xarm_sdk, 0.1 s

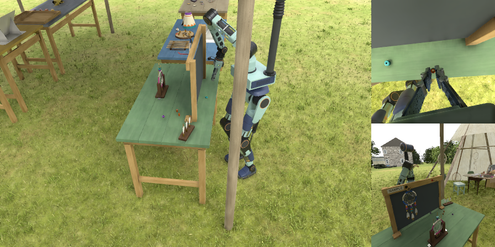R 111 -372 82, 24 -9 -97, -38 -93 -1, 14. Base. Camera 1149 1632 1360, -28 -73 -62, -92 39 -5
arm.set_servo_cartesian([110.7, -371.9, 82.1, -179.3, -14.9, -22.3])
arm.set_gripper_position(86)
base.move(0.0, 0.0, 0.0)

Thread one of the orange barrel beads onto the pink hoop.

arm.set_servo_cartesian([112.0, -371.3, 136.1, -178.3, -14.8, -22.6])
arm.set_gripper_position(53)
base.move(0.0, 0.1, 0.0)
